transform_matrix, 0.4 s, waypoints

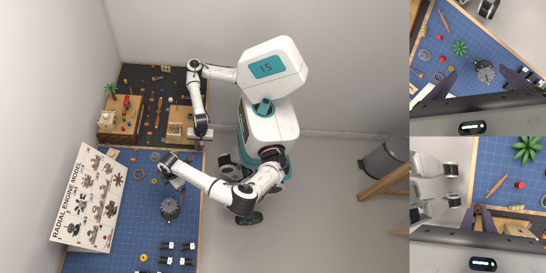R 339 -24 43, 1 0 -100, 99 -14 1, 21. L 481 241 167, 0 0 -100, -59 81 0, 128. Base. Camera 426 680 1314, -8 -52 -85, -100 9 4
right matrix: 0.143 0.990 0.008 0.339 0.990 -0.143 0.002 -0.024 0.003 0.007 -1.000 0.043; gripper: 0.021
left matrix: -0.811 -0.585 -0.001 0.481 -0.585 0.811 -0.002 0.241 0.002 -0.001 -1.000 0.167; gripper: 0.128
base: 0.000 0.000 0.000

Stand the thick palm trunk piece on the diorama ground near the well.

right matrix: 0.290 0.957 0.005 0.361 0.957 -0.290 0.004 -0.079 0.005 0.004 -1.000 0.093; gripper: 0.012
left matrix: -0.806 -0.592 0.004 0.481 -0.592 0.806 -0.008 0.240 0.002 -0.009 -1.000 0.167
